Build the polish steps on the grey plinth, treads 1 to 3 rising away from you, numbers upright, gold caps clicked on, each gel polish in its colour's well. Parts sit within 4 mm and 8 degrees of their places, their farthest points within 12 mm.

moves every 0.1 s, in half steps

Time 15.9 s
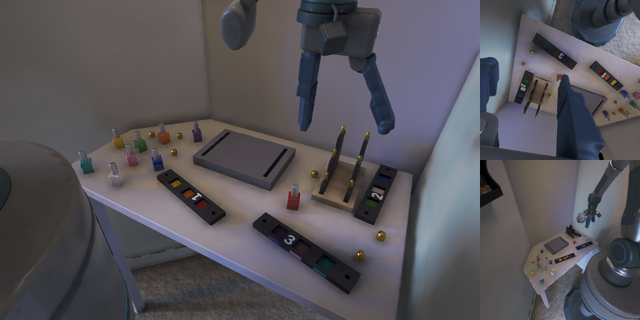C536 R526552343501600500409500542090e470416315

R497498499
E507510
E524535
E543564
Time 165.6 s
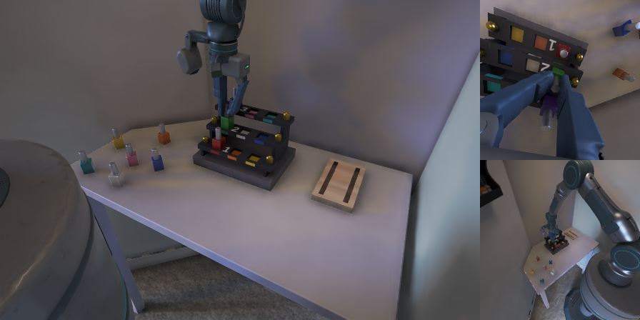C536 R489585419497600503412496546014e463446366

hold
hold
hold
hold
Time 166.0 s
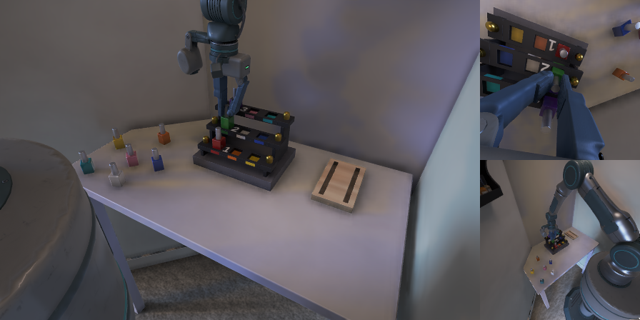C536 R489585419497600503412496547014e463446365

hold
R496490497
R496486497
R497486499
R499492498
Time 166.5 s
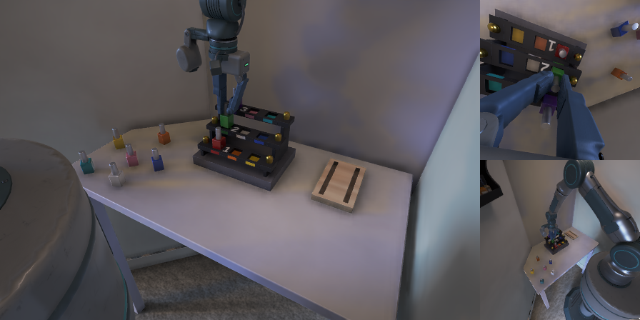C536 R489583419497600503412496547014e463445365

hold
hold
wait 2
R499502498
R499506498
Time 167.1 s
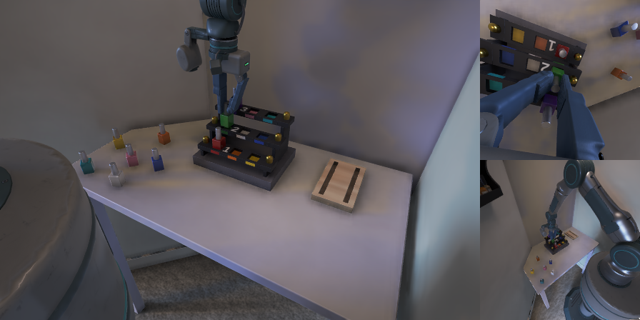C536 R489583419497600502412496547014e463445365

R499508498
R499508498
R499510498
R498512496
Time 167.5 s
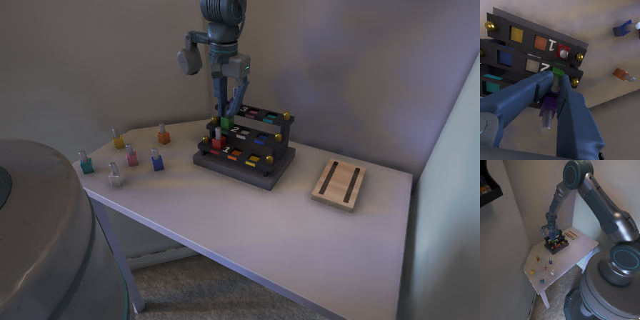C536 R489585419497600503412496547014e463446366

R499508498500502500500
hold
hold
R499498498500500500500
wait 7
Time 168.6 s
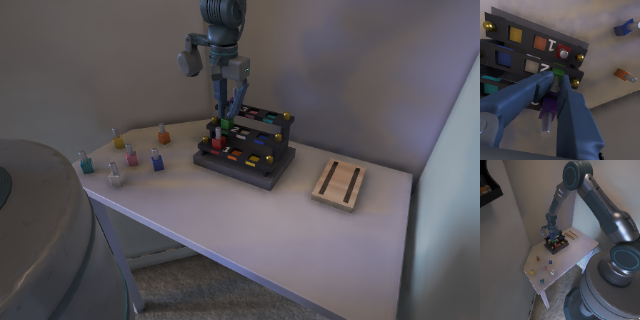C536 R489586419497600503412496547014e463447366

R499498498500500500514
hold
hold
hold
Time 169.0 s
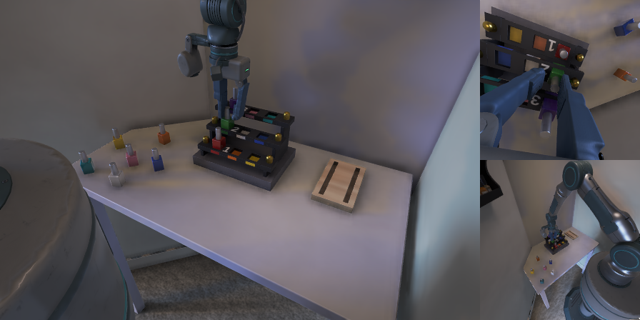C536 R489586419497600503412496547028e463447366

R499496498
R497484499
R494472501
R491460500500504500500
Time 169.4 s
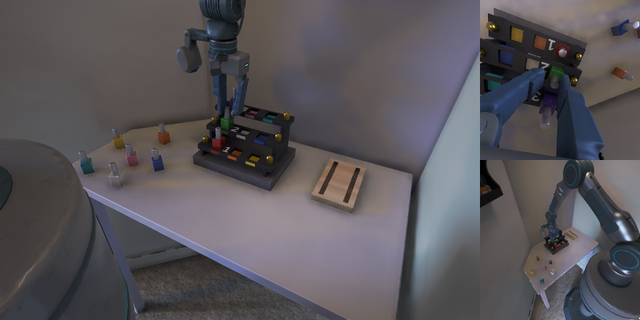C536 R489583420497600503412496547028e462445365

R487458498500506500500
R469468489499516498500
R444484481499526498500
R420500476499534498500
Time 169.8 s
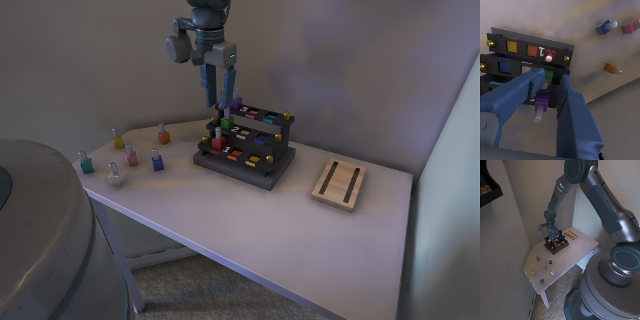C536 R480578417498600503420497559028e457439362

R409510473497536499500
R402516470497536500500
R402520470499536499500
R406524471499536499500
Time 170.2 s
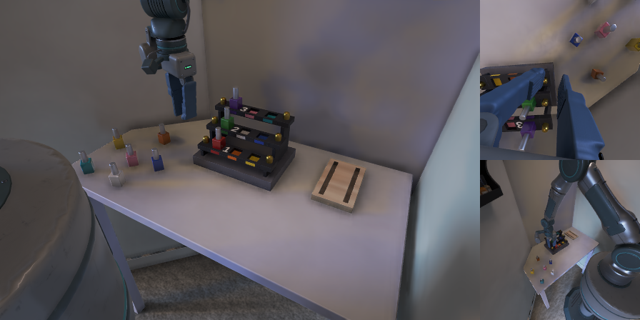C536 R460582411500600502438499579028e447436364

R414528472500536500500
R431530476499534502500
R446532480499528502500
R459540487500516500500
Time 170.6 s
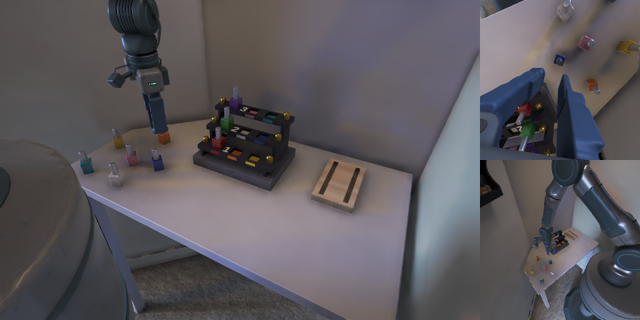C536 R446589407500600501458499591028e439438368

R466548488500506500500
R477542492
R490528493
R499514497
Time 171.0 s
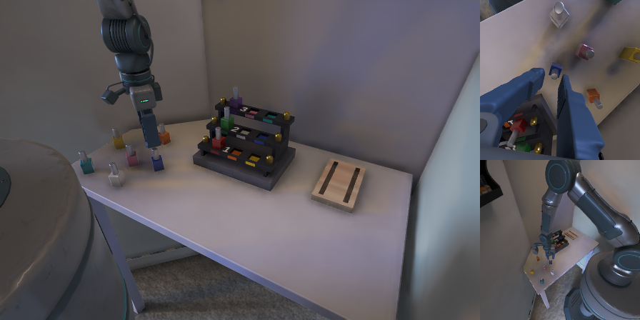C536 R442597406500600501459500591028e436444373

R501506498
R501502498
hold
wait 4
R502498496
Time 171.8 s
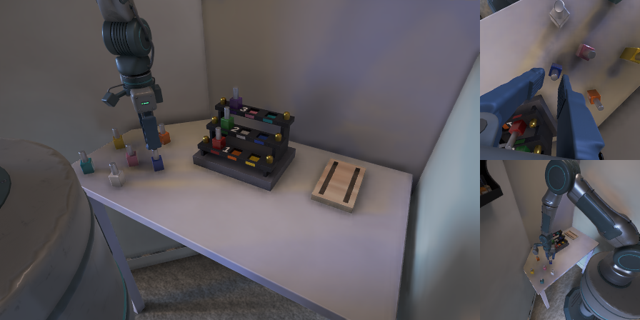C536 R442598406500600501459499591028e436445374

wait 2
R501496498
hold
R501498498
R501508498
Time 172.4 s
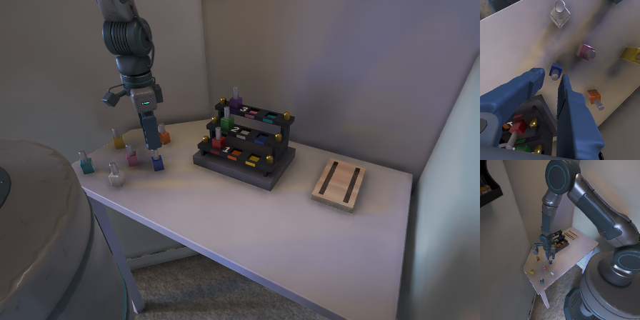C536 R442598406500600501459499591028e437445374

R502522496
R502534496
R502538496
R502532496
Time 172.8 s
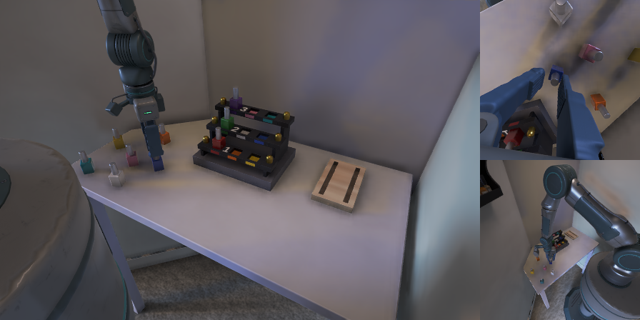C536 R442605406500600500459500591028e437450377

R502522496
R500512496
hold
hold
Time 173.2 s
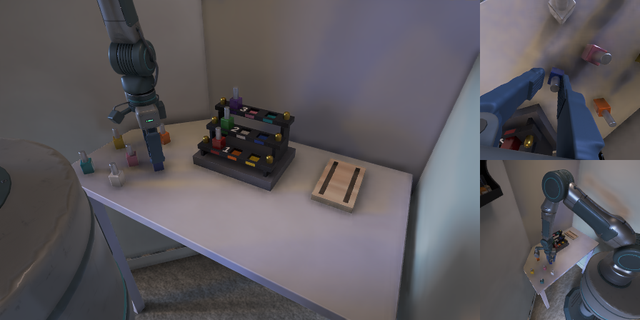C536 R442609406500600501459499591028e438453379

hold
R501496498500500500481
hold
hold
hold
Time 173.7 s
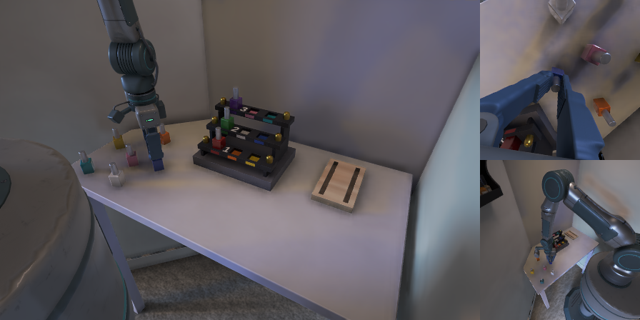C536 R442608406500600501459499591014e438453379

hold
hold
R502490496500498500500
R506474496500496500500
R521454492500492500500
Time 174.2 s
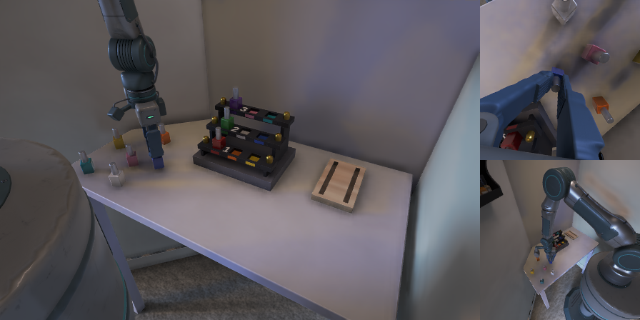C536 R443605405500600501457499590014e438451378

R546434482502484501500
R567426473501478503500
R580426471501476503500
R585434474500476500500
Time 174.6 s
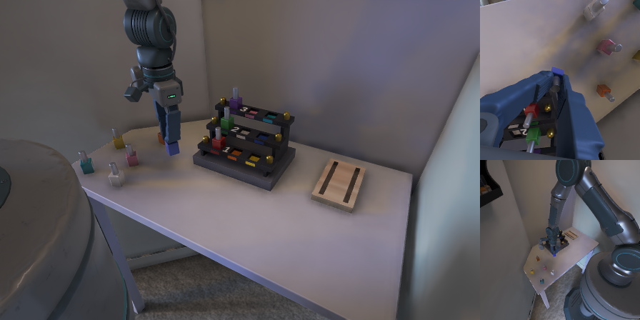C536 R458591400499600502443498582014e446439367

R592442482500476500500
R598450488500476500500
R603456496500474500500
R605466505500474500500
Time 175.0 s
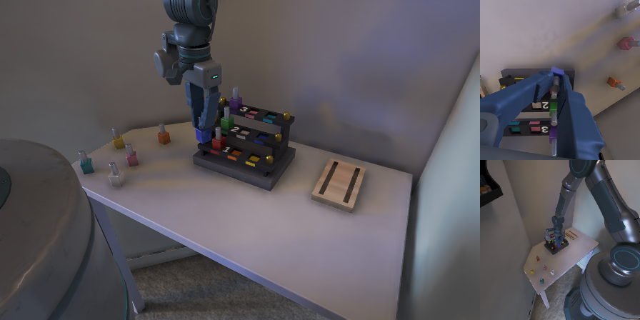C536 R479581398498600502429497570014e457434357

R605476513500476500500
R605486519501476499500
R606492525503476500500
R598500525503478500500
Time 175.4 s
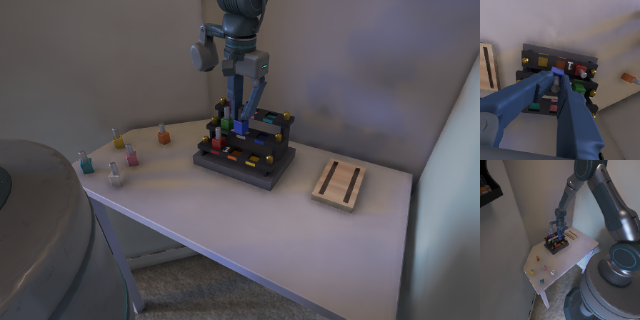C536 R501578403496600502417495556014e468438355

R587506522502480499500
R561512517502486499500
R531514509
R508514502
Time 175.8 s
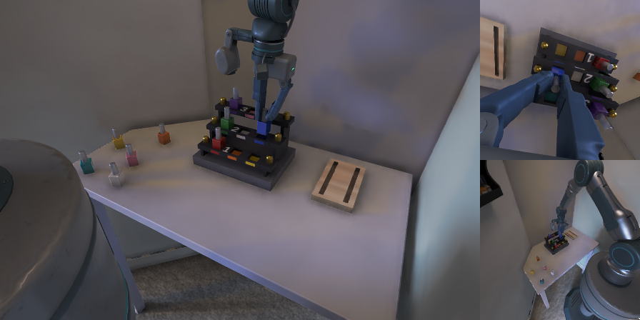C536 R513581406496600503413495549014e476445356

R497508499
R497502499
R497498499
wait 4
R496496500
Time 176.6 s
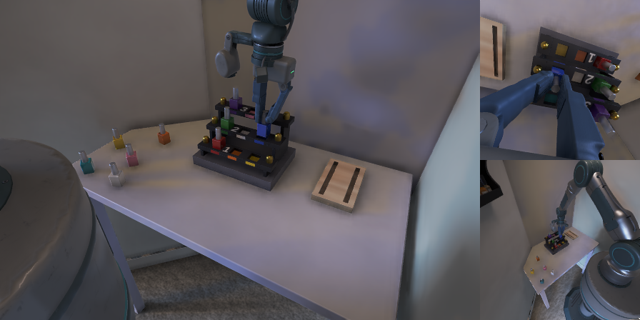C536 R513583406496600503413495549014e476446356

hold
hold
hold
R497500499
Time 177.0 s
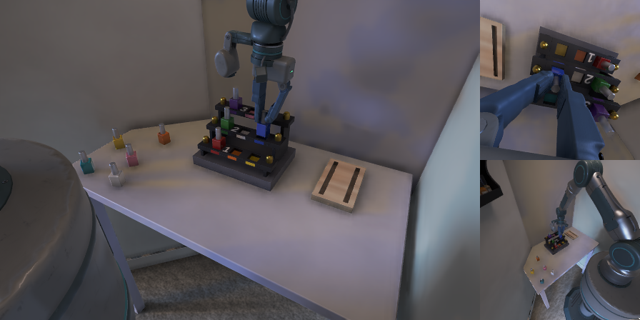C536 R513583406496600503413495549014e476446356

R496504498501498497500
R495506498
R495508498501498497500
R497508499
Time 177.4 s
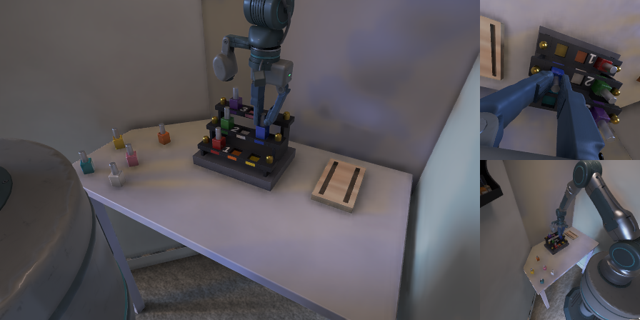C536 R512585406498600503412496548014e476447357

R499508498
R499508498
R497506499
R497502499
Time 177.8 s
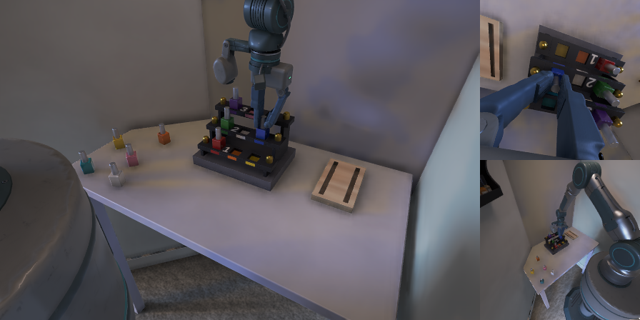C536 R512586406498600503412497548014e476448358

hold
hold
R497498499
hold
hold
hold
R497496499
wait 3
R499498498500500500514
hold
hold
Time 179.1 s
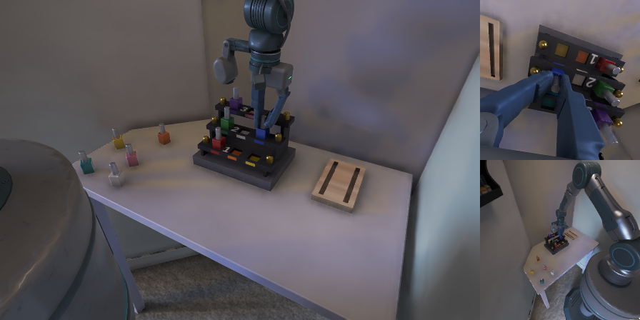C536 R512586407498600503412496548014e476448358

hold
R497494499
R495482498
R491468500
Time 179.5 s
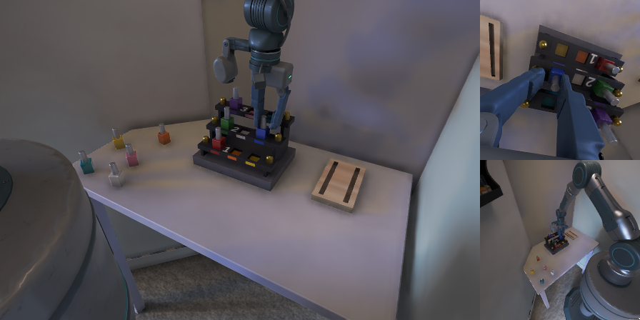C536 R512586407498600503412496548028e476447357

R487450501499504498500
R476444502499510498500
R446460503500518500500
R418482502498524501500
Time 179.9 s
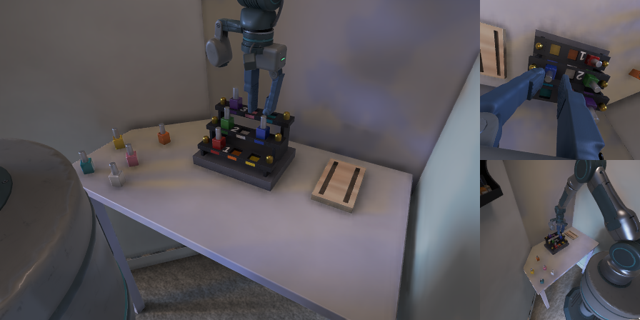C536 R506576407498600503416497554028e470440355

R398504504497524499500
R393516505499524498500
R394522504500522500500
R395522503498522501500
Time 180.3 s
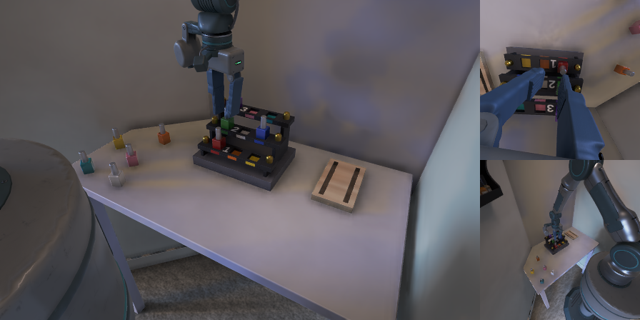C536 R485579408500600502427498568028e459436359

R397524504499522501500
R395526504500522500500
R397526504500522500500
R397524502500522500500
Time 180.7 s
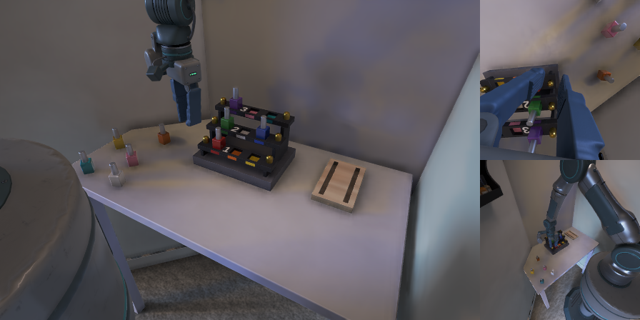C536 R463585409500600501439499579028e448437365

R396524504499522502500
R396526502499524502500
R397526505500524500500
R399526503500522500500
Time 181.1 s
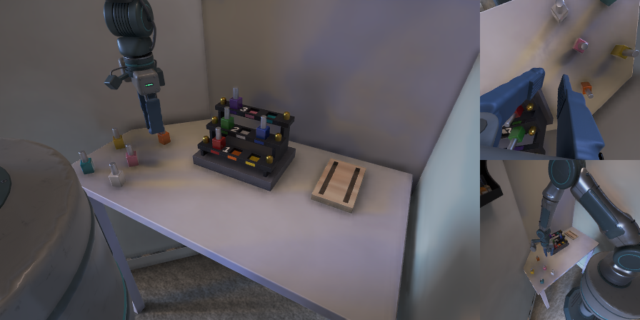C536 R440590411500600501454500589028e434440370

R409528502500520500500
R424528502502518501500
R452522501501512503500
R477514499
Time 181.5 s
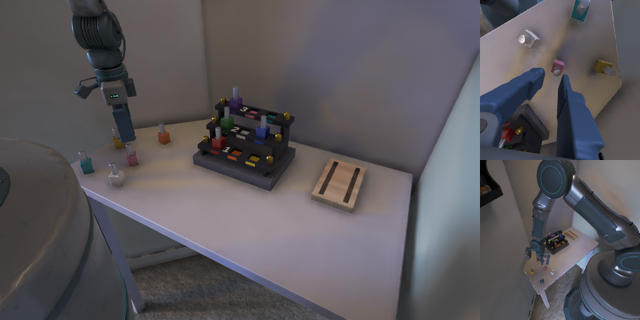C536 R424597411501600501465500594028e424445375

R493508497
R497504497
hold
R498498499
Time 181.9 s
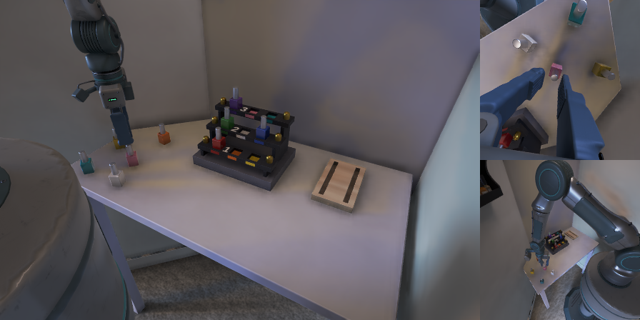C536 R423598411500600500465500594028e423446376

hold
hold
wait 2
R503496497
R506496496
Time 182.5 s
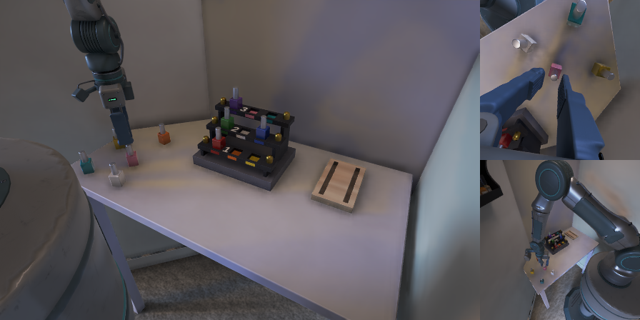C536 R423598411500600501465499594028e423446376

hold
hold
hold
R501510498
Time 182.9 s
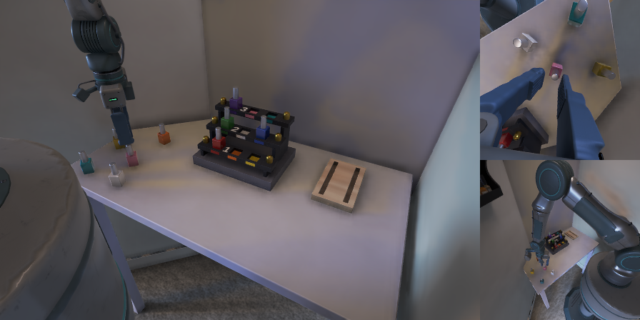C536 R423598411500600501465499594028e423446375

R501524496
R501534496
R502538494
R502532494
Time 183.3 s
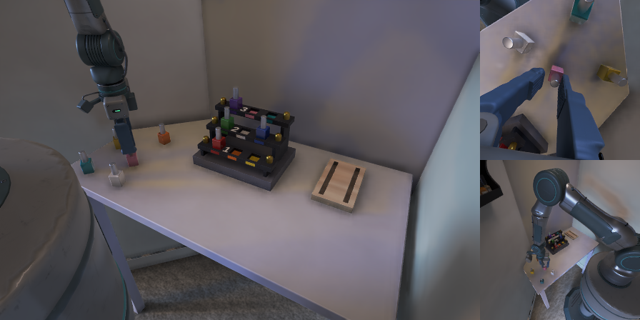C536 R423606411500600500465500594028e423451379

R501524496
R501510498
hold
hold
R501496498500502500481
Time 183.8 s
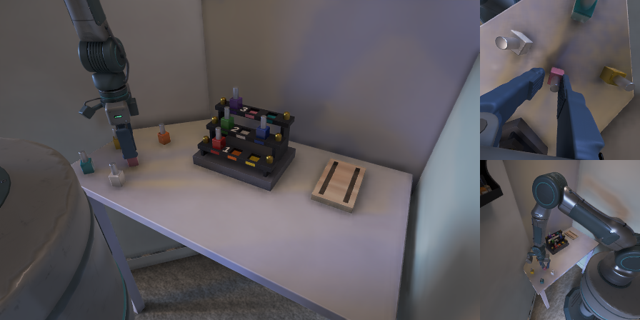C536 R423609411500600500466500594028e423454381

R501498498
hold
hold
hold
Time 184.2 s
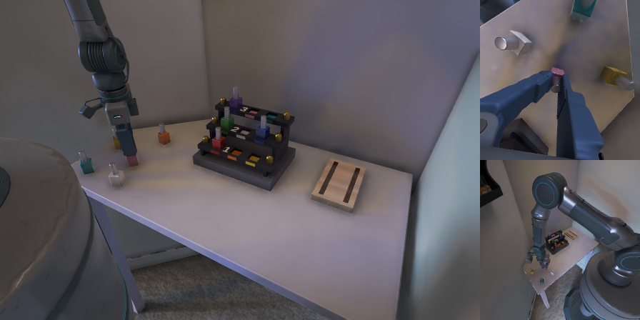C536 R423609411500600500466500594014e423454381

hold
R501494496
R503480497500496500500
R512462496500494500500
R533440493500488500500
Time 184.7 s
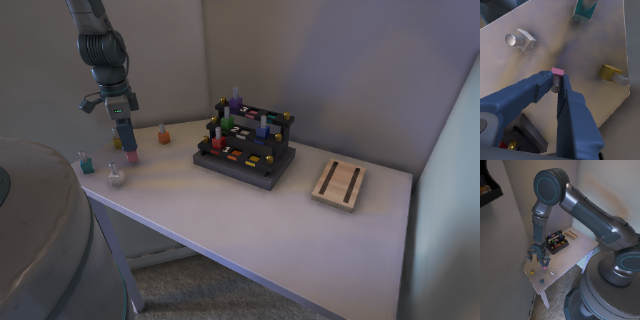C536 R425604411500600500463500593014e424451379

R554424489502482501500
R566416488502480501500
R572418487500480500500
R577422490500480500500
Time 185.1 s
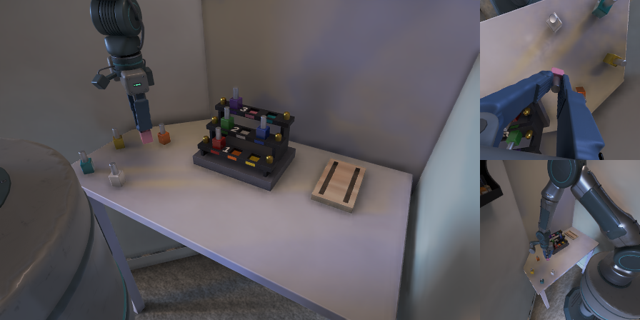C536 R439587408499600502450498586014e433438369

R580426492500478500500
R585432495500478500500
R588436501500478500500
R594444507500478500500
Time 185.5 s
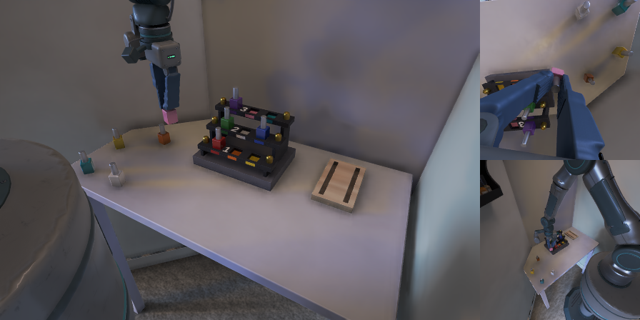C536 R457573408498600502436497577014e442429359

R597452510500478500500
R599460517502478501500
R600468522503478500500
R600478528501478499500
